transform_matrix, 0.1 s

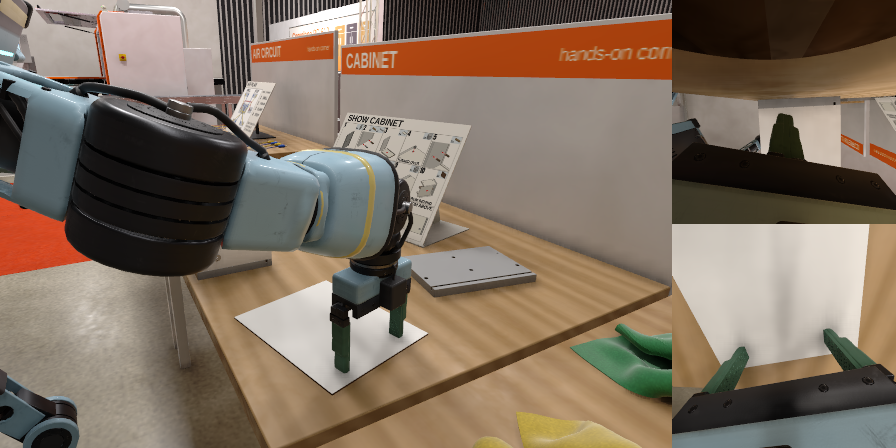R 547 -345 775, 0 0 -100, 96 27 0, 105. L 423 280 795, 7 -94 -34, 97 -2 26, 0. Base. Camera 249 -777 1139, 46 82 -33, 88 -48 1
right matrix: -0.270 0.963 0.002 0.547 0.963 0.270 -0.002 -0.345 -0.003 0.002 -1.000 0.775; gripper: 0.105
left matrix: 0.249 0.966 0.074 0.423 0.350 -0.019 -0.937 0.280 -0.903 0.259 -0.342 0.795; gripper: 0.000
base: 0.000 0.000 0.000

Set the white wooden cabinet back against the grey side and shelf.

right matrix: -0.487 0.873 -0.013 0.533 0.873 0.487 0.005 -0.317 0.011 -0.009 -1.000 0.761; gripper: 0.106
left matrix: 0.249 0.966 0.074 0.425 0.351 -0.019 -0.936 0.279 -0.903 0.259 -0.343 0.796
